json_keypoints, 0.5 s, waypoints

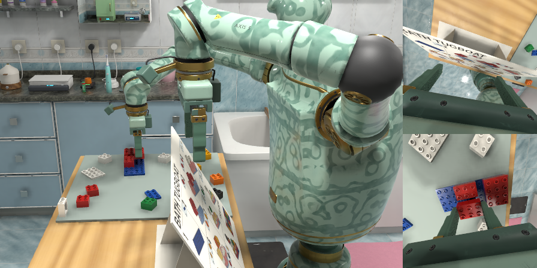R 506 -294 62, 0 0 -100, 0 -100 0, 46. L 405 295 314, -1 1 -100, 0 -100 -1, 110. Base. Camera 507 1061 619, -14 -93 -35, -99 15 0
{"right": {"points": [505.9, -293.9, 182.5, 506.0, -260.9, 62.4, 506.3, -327.4, 62.5]}, "left": {"points": [406.1, 294.4, 433.9, 405.4, 230.0, 313.5, 405.3, 360.0, 314.2]}, "base": [0.0, 0.0, 0.000]}

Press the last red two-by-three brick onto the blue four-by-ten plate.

{"right": {"points": [506.7, -291.8, 159.9, 506.8, -264.3, 39.8, 507.2, -319.9, 40.0]}, "left": {"points": [406.1, 294.5, 433.8, 405.3, 230.1, 313.5, 405.3, 360.1, 314.2]}, "base": [0.0, 0.1, 0.000]}
